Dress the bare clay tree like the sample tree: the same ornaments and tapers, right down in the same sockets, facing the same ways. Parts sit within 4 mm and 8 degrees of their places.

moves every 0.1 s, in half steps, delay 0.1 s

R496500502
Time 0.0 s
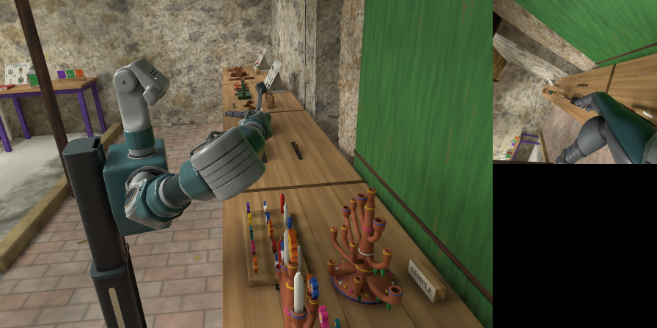C523 R494572521441505581578529555096t515488623i521606624m504606625r487607622l472604602e488553389

B499504497
B495513490
B489526479
B484539469
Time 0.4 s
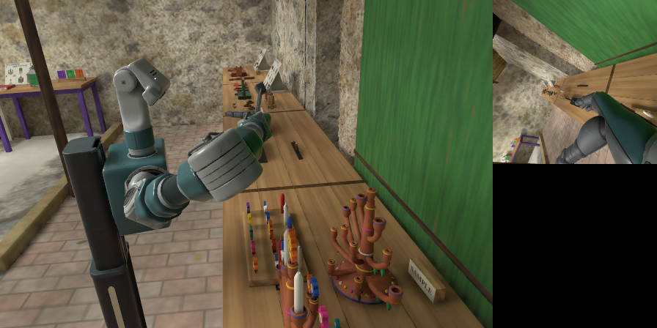C523 R494572522442505582579529554096t515488623i521606624m504606625r487607622l472604602e486553390

B481549460
B479556455
B478560452
B477561452
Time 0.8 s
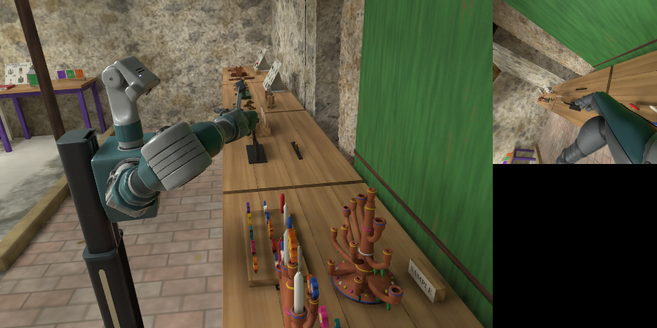C523 R485572532452505588585529544096t515488623i521606624m504606625r487607622l472604602e465553400

B478558453
B481552458
B484543465
R502500498 B488532474
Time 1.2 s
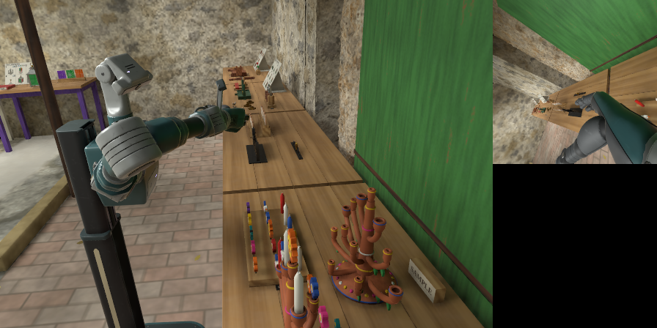C523 R478572543464505593590529533096t515488623i521606624m504606625r487607622l472604602e440554415

B492519484
hold
hold
hold
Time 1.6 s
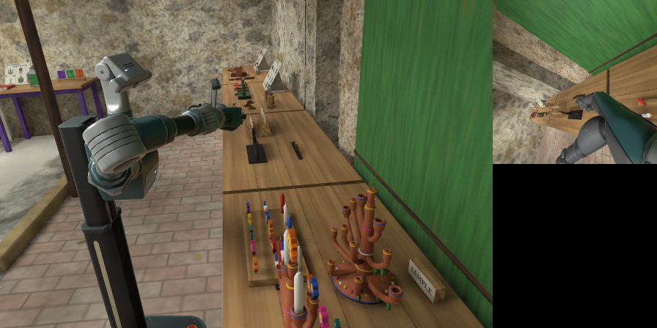C523 R476572546468505595591529529096t515488623i521606624m504606625r487607622l472604602e431554422

hold
hold
hold
hold
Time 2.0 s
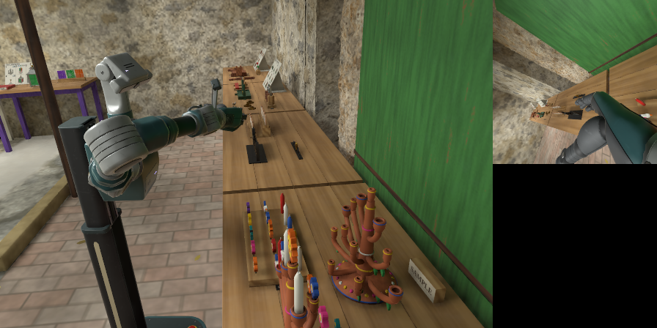C523 R477572546468505595591529529096t515488623i521606624m504606625r487607622l472604602e431554421

hold
R498500502
hold
Ri501500500r500487501l500497502
Ri502500500m501500500r500460494l502476507
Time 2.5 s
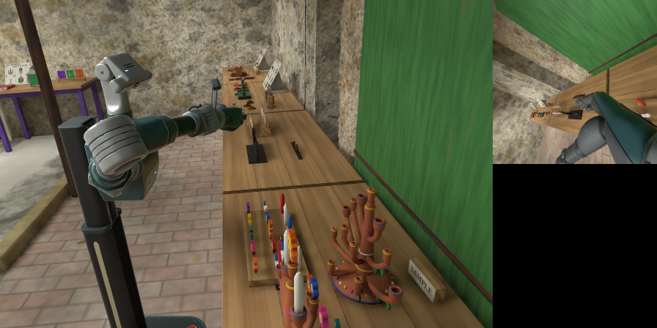C523 R476572546468505595591529529096t515488623i521606624m504606625r487607622l472604602e431554422

Ri502500500m502500500r502440468l506444494
Rm502500500r503451451l507440465
Rr503478455l504465454
Rl501493468
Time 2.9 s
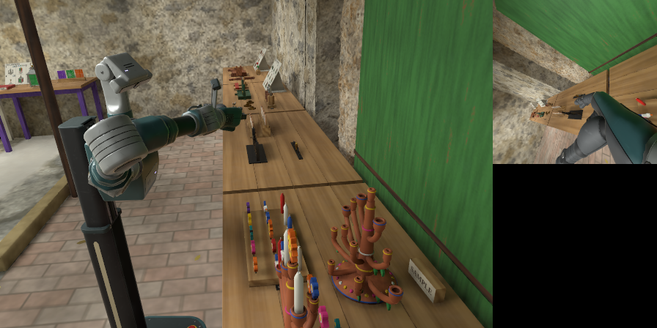C523 R476572546468505595591529529096t515488623i523605624m506606625r489544591l478546594e431553422

Rl500501487
Rt500501500i500497501m500499500r500500497l501501495
R500514494494494504500t500506501i500490501m500493500
R501532482485486511500t500511501i500486501m500488500
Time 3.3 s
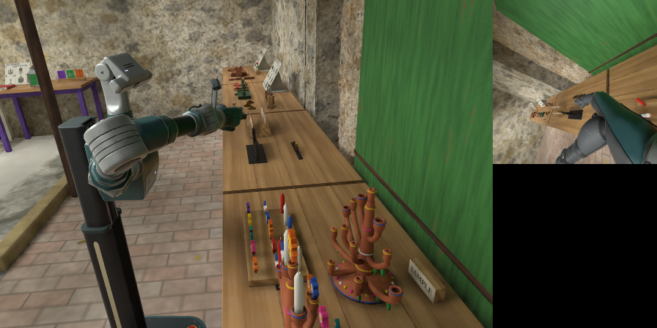C523 R476572546468505595591529529096t515488623i523605625m506606625r490540567l479539561e431553422

R504546472479480517500t500515501i501488500m500488500e498500498
R504552468477478519500t500513500i501489500m500488500e506504500
R508556466473482518500t500512500i500489500m500488500e510504503
R508556466469486516500t500513500i500489500m500488500e510502505
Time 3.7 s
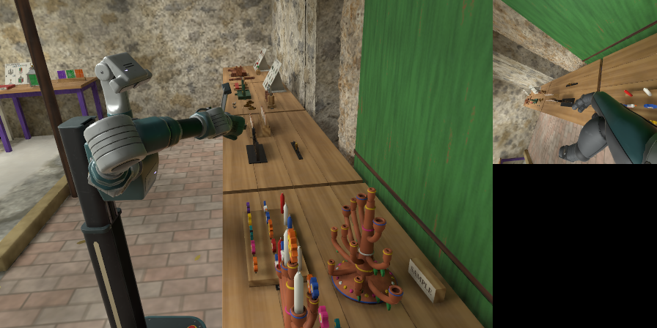C523 R477581540455513589583543536071t515504624i524588626m506592625r490540566l479539560e431553422

R508556464465490516500t500513500i500489500m500488500e508496507
R509554462465492516500t500511500i500489500m500488500e507496509
R510552463463496514500t500509500i500494500m500490500e510498507
R512552463463500512500t500502500i500496500m500495500e512502507
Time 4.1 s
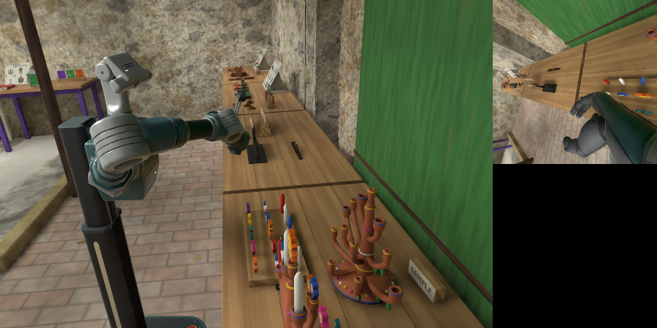C523 R479593532446526580574560530041t515519624i524573626m506576625r490540566l479539560e433553423

R515548461463504510500t500503500m500497500e512502505
R515548461461506507500t500503499i500496499m500498499e512504505
R517546461462508505500t499500500i500499500m500499500e510504503
R517544461464512504500t500501500e510506503
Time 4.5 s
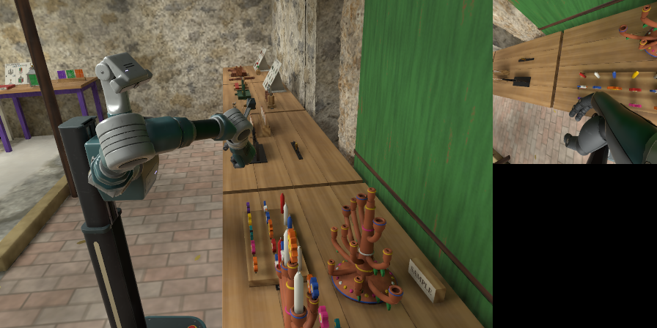C523 R482604522445542572569571511031t515524624i524569625m506570625r490540566l479539560e435553424

R519542459464514502500e510506501
R519540459464514500500e510508501
R519538459464516498500e510510501
R521536461466520494500e510512497
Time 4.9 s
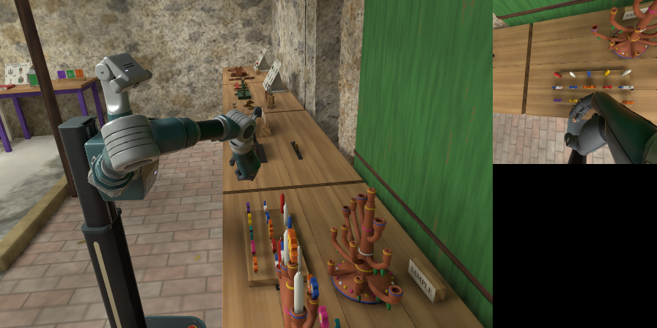C523 R487614513450559564568572486030t515524624i524569626m506569625r490540566l479539560e437554425

R521534461468520494500e510510499
R521534459468520494500e508498507
R521532459469522490500e506498506
R520528463471524486500e504502500
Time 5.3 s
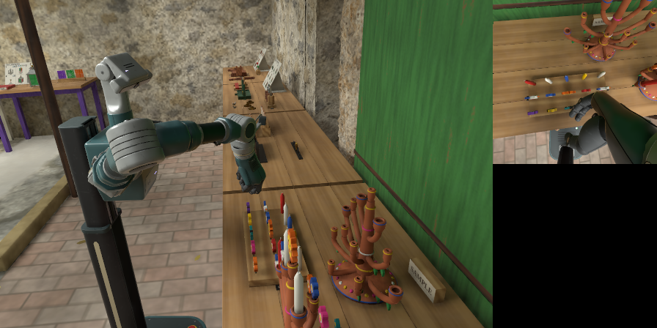C523 R492622503461574554566563460030t515525624i524569626m506569625r490540566l479539560e439556425

R520524463473524484500e506510498
R521524461475524484500e508510501
R522522463475524482500e510508501
R522520465475524482500e512510501
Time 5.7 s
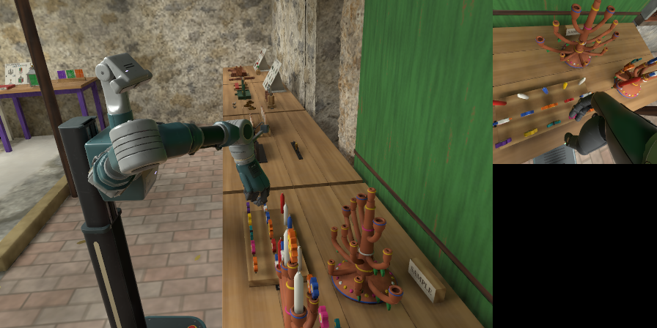C523 R497628495478587544563547438030t515525624i524569626m506569625r490540566l479539560e441557425

R520518467477524480500e512508503
R520518465480526477500e508508501
R518516465482526475500e510516497
R518516467481524477500e514516501
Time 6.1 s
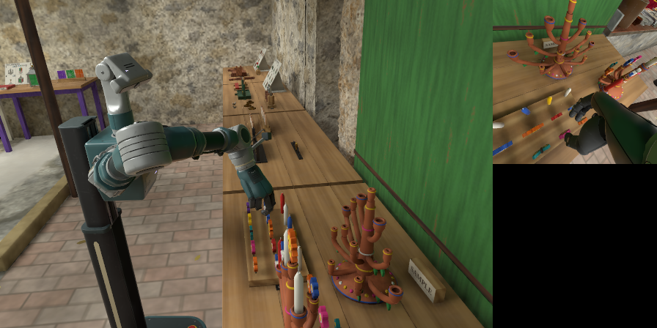C523 R503632486498595531556527421030t515525624i524569626m506569625r490540566l479539560e443558426

R518514467483524477500e516516501
R518512469484524473500e516522499
R518510471486524471500e516524499
R516510471488522471500
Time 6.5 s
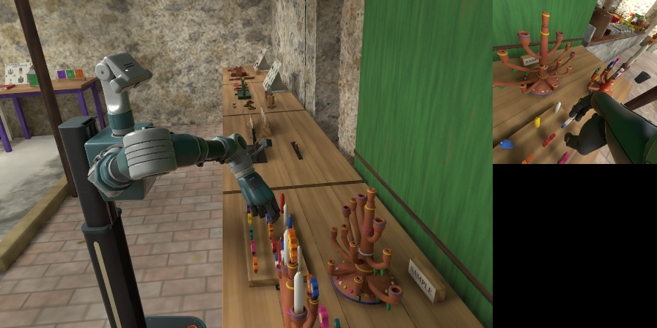C523 R509636478520596518544507411030t515525624i524569626m506569625r490540566l479539560e446562426

R516510473488522469500
R516514477488522469500
R517522481490518475500e527524510
R519532483493512484500e526542502
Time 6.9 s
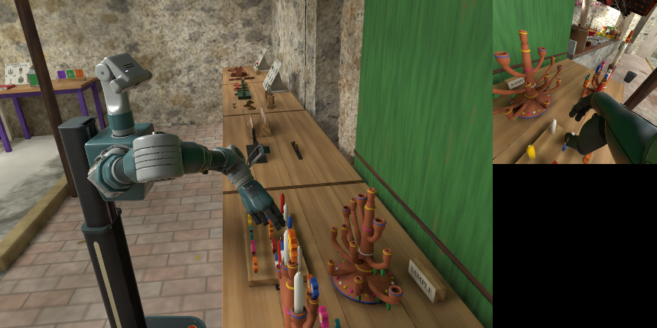C523 R513638472542590505529492405030t515525624i524569626m506569625r490540566l479539560e450565428

R519538487495506490500e522542499
R516538495e518532501
R512526501
R506514502
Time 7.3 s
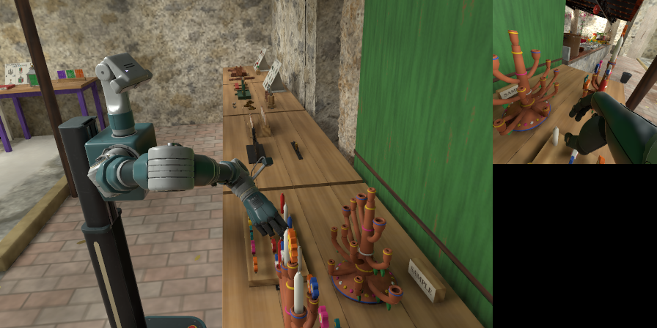C523 R518645469550587499523486404030t515525624i524569626m506569625r490540566l479539560e455572429

hold
hold
hold
hold
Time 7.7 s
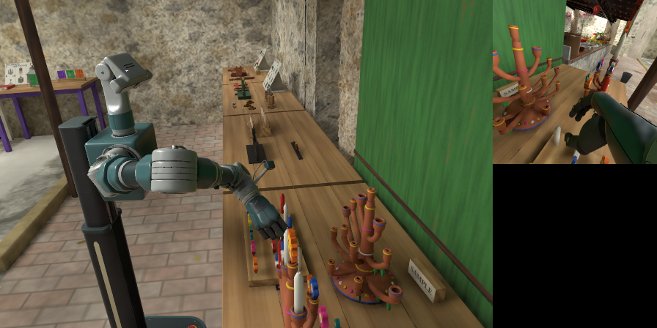C523 R519647469550587499523486404030t515525624i524569626m506569625r490540566l479539560e456573429

hold
R498498504
R496498504
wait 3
R506516502
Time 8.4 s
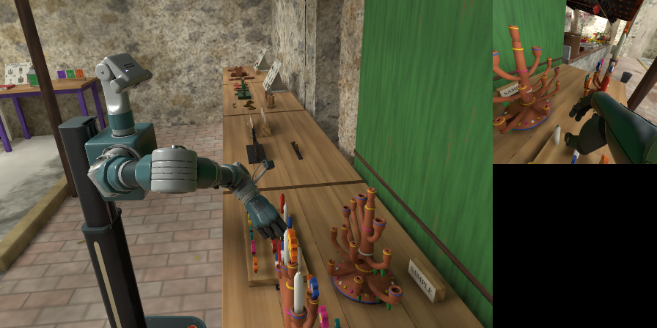C523 R519647469550587499523486404030t515525624i524569626m506569625r490540566l479539560e456573429

R514534503
R520546501
R520546501500498500500
R520544501e516536505
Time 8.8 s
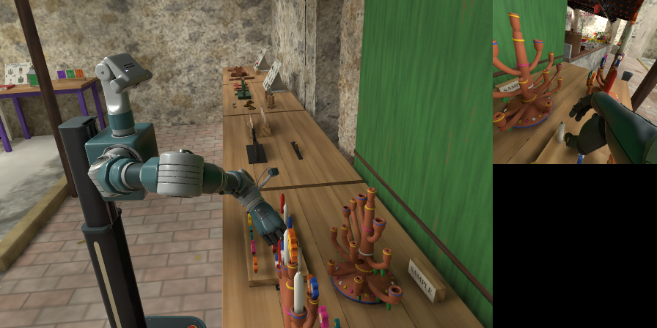C523 R522654469550587499523486404030t515525624i524569626m506569625r490540566l479539560e458576431

R520540501t500502500i500498500m500498500e512544499
R518534501t500504499i500497499m500498499l500500499e512540503
R514526501t500501500i500499500m500498500
R508514505
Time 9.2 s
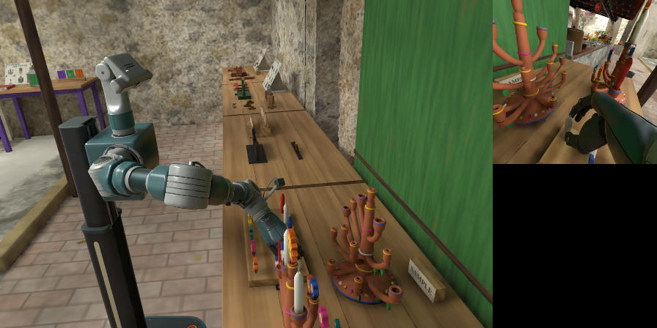C523 R526662469550587499523486404025t515527624i524567625m506568625r490540566l479539559e461584431

hold
Rl500500501
Rt500502500i500496500m500497500
Rt500504500i500494500m500495500
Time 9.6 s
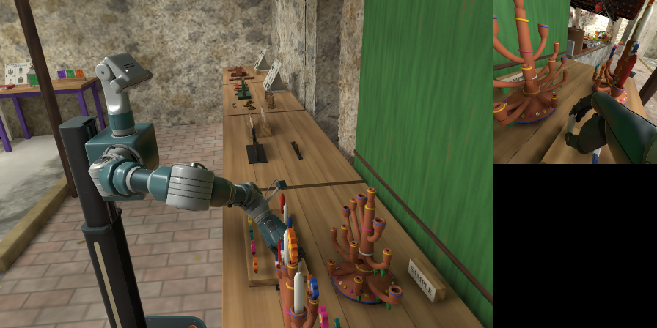C523 R527664469550587500523486404026t515526624i524567626m506567625r490540566l479539560e462585432

Rt500505500i500494500m500495500
Rt500504500i500494500m500495500
Rt500504500i500494500m500495500
Rt500504500i500494500m500495500
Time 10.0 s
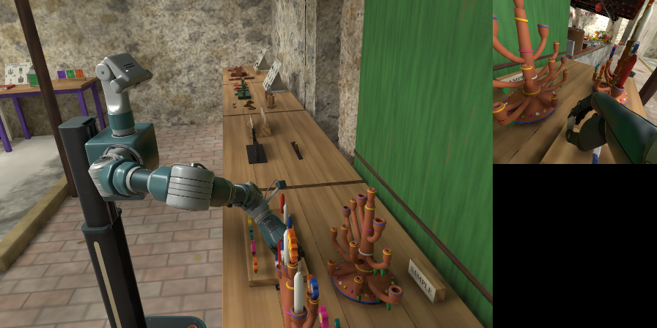C523 R527664469550587500523486404014t515531624i524560626m506560625r490540566l479539560e462585432

Rt500499500i500498499m500495500
Ri499499499m500495500
Rm500495500
Rt501505499i499497499m500499499
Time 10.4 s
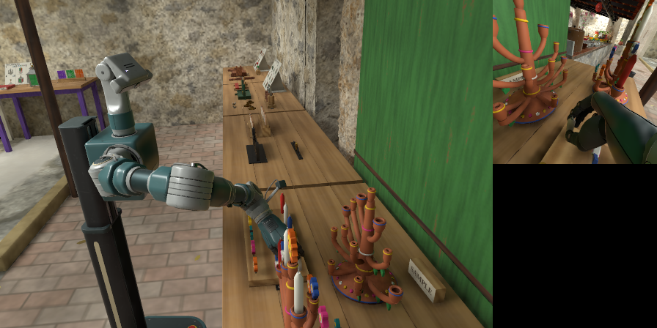C523 R527664469550587500523486404011t515530625i524558626m506554626r490540566l479539560e462585432

Rt501510498i499495499m500499498r500500498l500500498
Rt501511497m500499498r500500497
Rt500509498i499494499m500497499l501500497
Ri499494498r500500497
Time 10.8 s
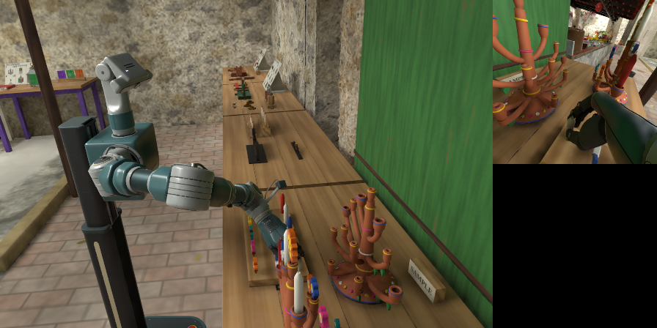C523 R527664469550587500523486404009t515532624i524558626m506555625r490540564l479539558e462585432

Ri499493497m500496498r500500497l501501497
Rt501508498r500500497
hold
R498496502i499495499m500497499r500500497l500500498
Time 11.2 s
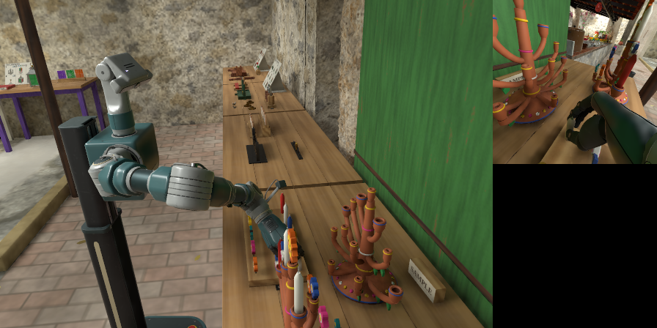C523 R527664469550587500523486404009t514532624i524557625m506554625r491540560l479540555e462585432

R498478502
R498456502
R498442502i499494498r499501499l500501498
R500438502
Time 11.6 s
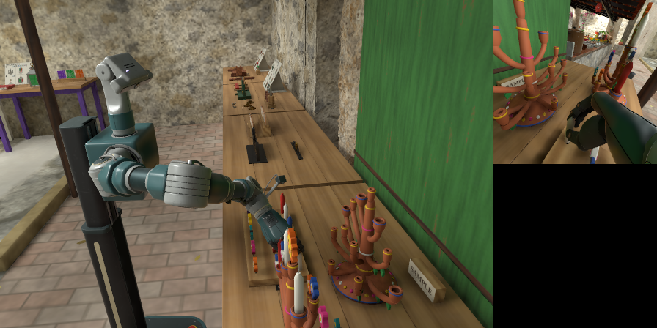C523 R527658469550587500524486404009t514532624i524557626m507554625r491540558l479540553e461583431

R514428505
R532414508500502502500t502509498r500502499
R549408513
R561410516500500504500
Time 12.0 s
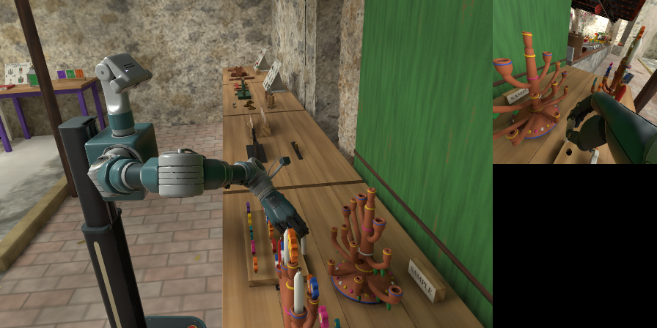C523 R531642470549587499523486404009t514532624i525557626m507554625r490542557l479541552e459576431

R565412516
R567412514500500502500e514466537
R565412516500502502500e517466545
R565412516500502502500
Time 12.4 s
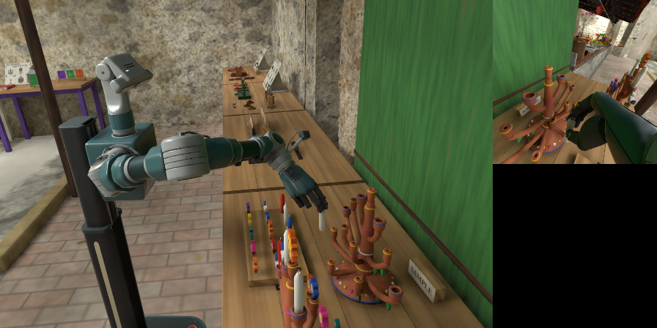C523 R546624472547588499523487404009t514532625i525557626m507554625r490542557l479541551e461569437

R565414516500500502500
R565414514500500502500t503509497
R565416514500500502500
R561422510500500502500t503510497i498493497m499496498r500501499
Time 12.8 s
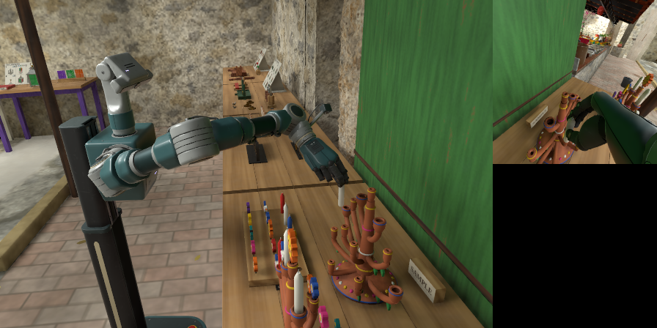C523 R560607475544590499523488403009t515532624i525557626m507554625r490542557l479541551e465564448

R548444501t503511497
R533466492t503512497i498492497
R517484491
R506492496t502508498i498493498m500499499
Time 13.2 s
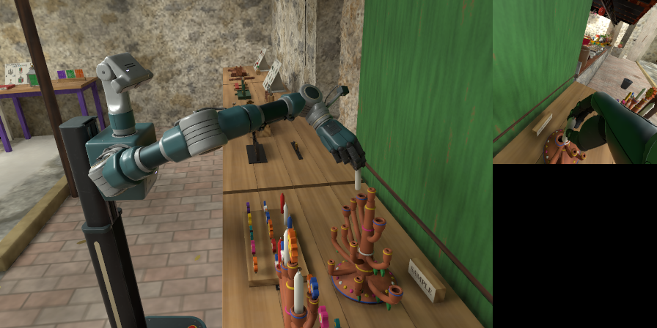C523 R570597475543590499523488403008t515532624i524557626m506553625r490543556l479541551e469562459

hold
hold
hold
hold
R506510502502500500500
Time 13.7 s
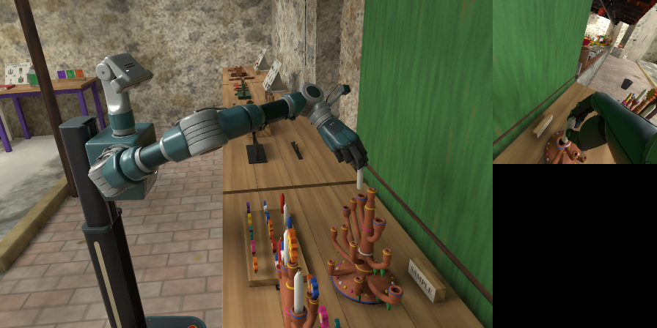C523 R570596474544590499523488403008t515532624i524557626m506554624r490543556l479541551e470562459

R514520505506500502500
R512526505
R504524504
R498522502
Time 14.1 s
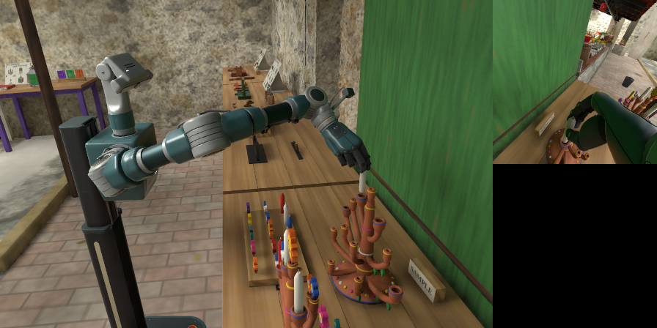C523 R573600475543591502523491403008t515532624i524557626m506554624r490543556l479541551e471565461

R496518502
hold
Rt501508498m500499500
R498498504
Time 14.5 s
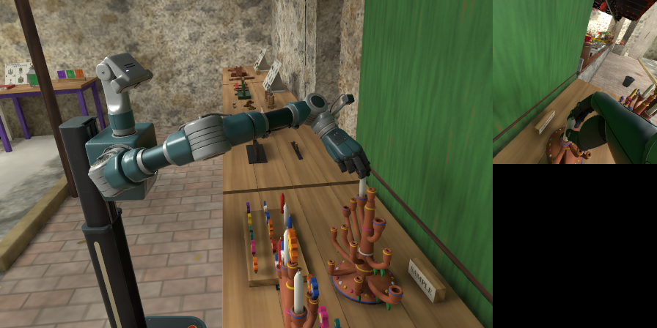C523 R573604475543590502523491403008t515532624i524557626m506554624r490543556l479541551e472566460

hold
R498500502
R498504502
R498508502
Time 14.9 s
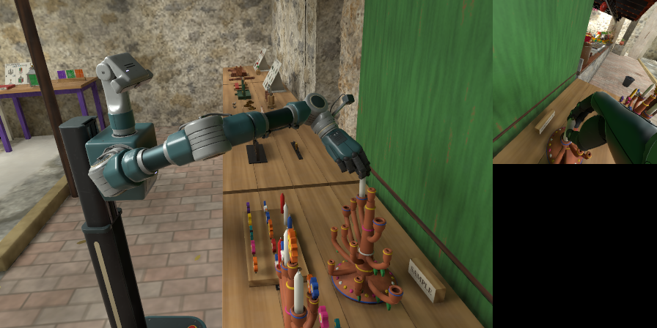C523 R573604475543590502523491403009t515532624i524557626m506554625r490543556l479541551e472566460

R498510502
R496510502t502506499i499495498m500499500
R496508504t501502499i500498499m500499500
Rt500499500i500501500m500501500
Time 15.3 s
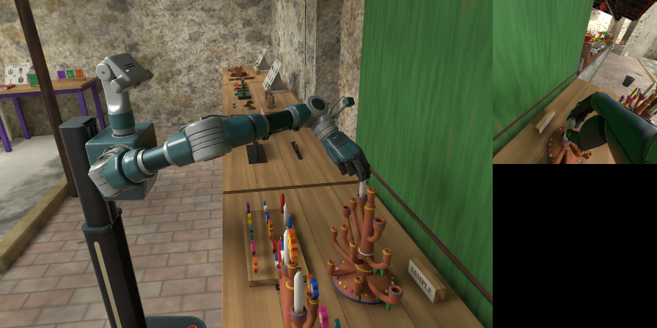C523 R573606475543590502523491403009t515532624i524557626m506554625r490543556l479541551e472567459

Rt500499500i500501500m500502500
R498498502t500498500i499502500m500503500
Rt500498500i500503500m500503500
Rt500495500i500507500m500507500r500499501l500499501
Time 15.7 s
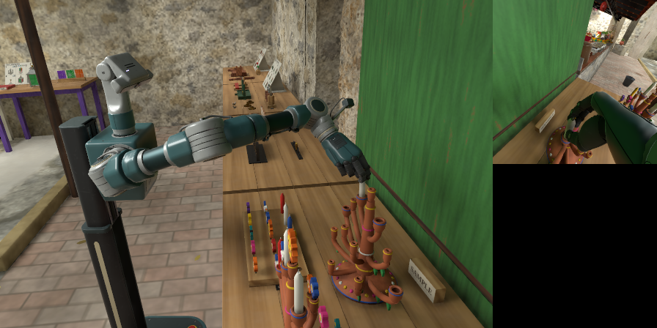C523 R573607475543590502523491403012t514530625i524559626m506556625r490543556l479541551e472567459

Rt501494500i500509500m500511500r500500503l500499504
Rt501496500r500499504l500499503
Rt500499500r500498507l501499506
Rt500501500
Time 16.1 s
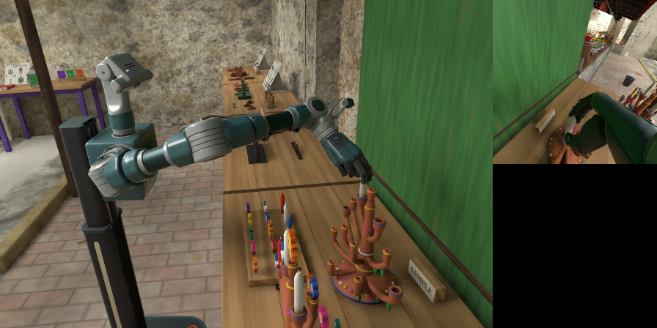C523 R573607475543590502523491403028t515524625i524568626m506566625r490542559l478540554e472567459

Rr500499504
Rr500500502l500500502
Rr500500502
Rm500501500
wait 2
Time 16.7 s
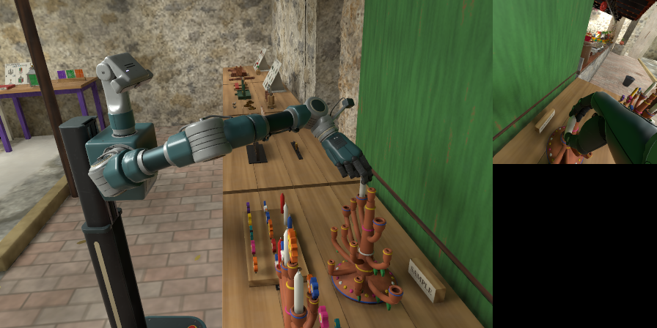C523 R573607475543590502523491403028t515525625i524569626m506568625r490540566l479539560e472567459

R486480503
R476462502
R464454504
R457468507t500499500i500501499m500501500
R447506513498500498500
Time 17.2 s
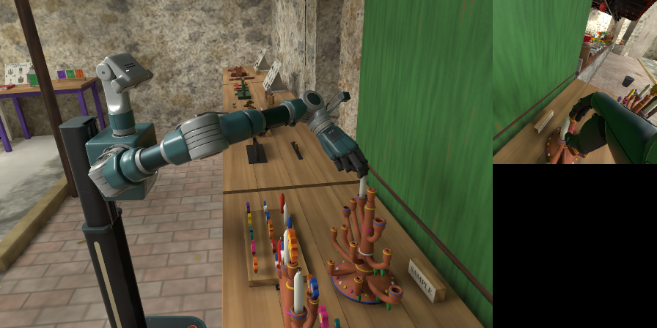C523 R569601475543590502523491403028t515525625i524569626m506569625r490540566l479539560e469564457

R435546520i500501500
R426570523498500498500
R420576525500500498500
R418578527500500496500
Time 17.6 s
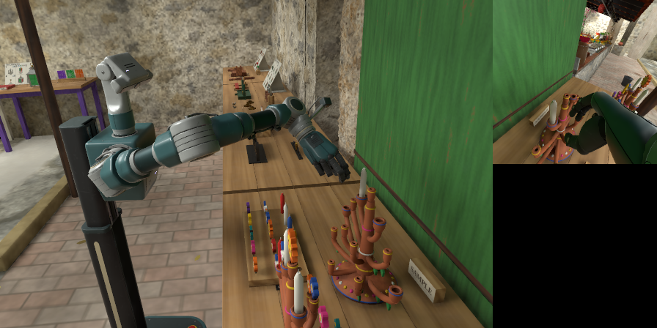C523 R556607478544590501523489403030t515524624i524570625m506569625r490540566l479539560e465563449

R418578525e492514475
R420580525498500498500
R420578527498500498500
R420578527498500498500
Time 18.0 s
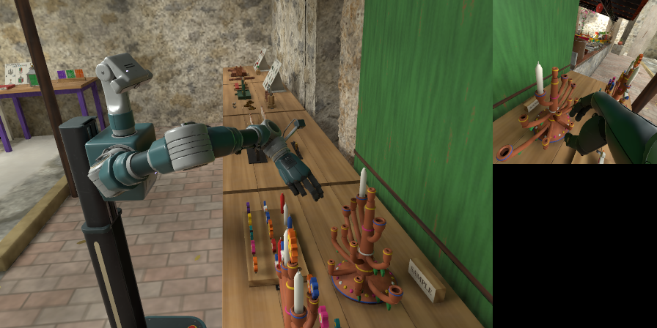C523 R539624483547588500523488403030t515524624i524570626m506570625r490540566l479539560e463566443

R420580525498498498500
R426582523498498498500
R439580520500500498500
R463568516
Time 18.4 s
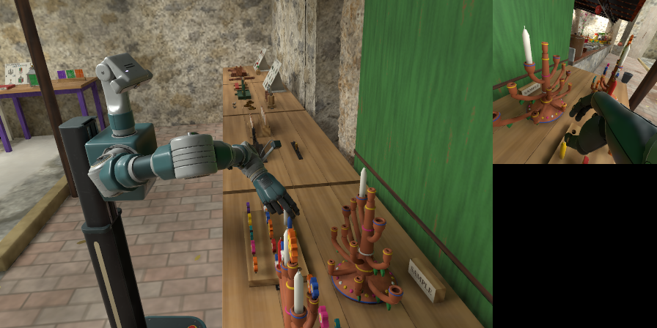C523 R523640487549587500523486404030t515524624i524570626m506570625r490540566l479539560e465572442

R485550509500500500500
R498528506
R500512504
hold
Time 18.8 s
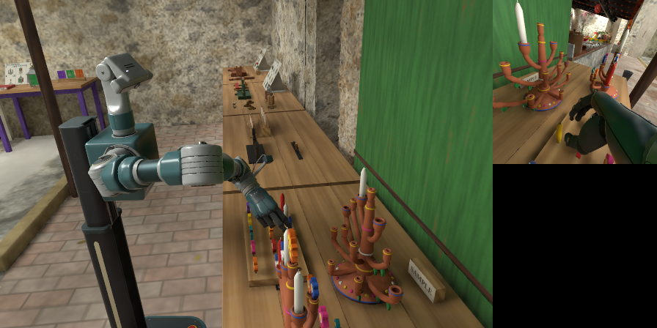C523 R519651489550587500523486404030t515524624i524570626m506570625r490540566l479539560e469578444

R498500502
hold
hold
R508514501
R520530501
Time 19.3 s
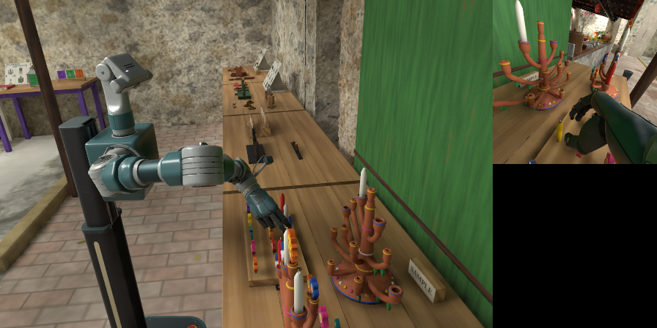C523 R519652489550587500523487404030t515524624i524570626m506570625r490540566l479539560e469578445

R526540502498500500500
R524542502t500502500i500498500m500498500
R518536501t500505499i500497499r500500499l500500499
R514528501t500502500i500498500r499500500l501500500
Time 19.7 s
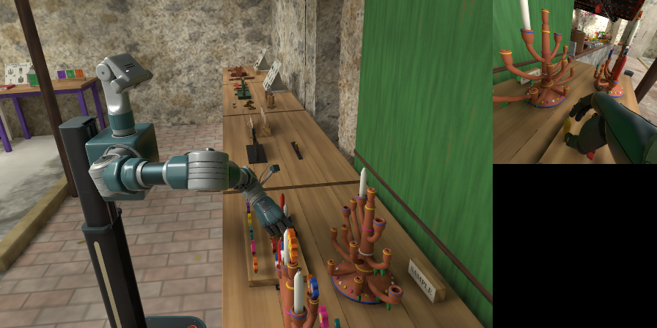C523 R524661489549587499523486404028t515525624i524569626m506569625r490540566l479539560e471583447

R508516503l501500500
R502506502l500500501
hold
Rt500503500i500497500m500498500
Rt500505500i500494500m500496500r501500500
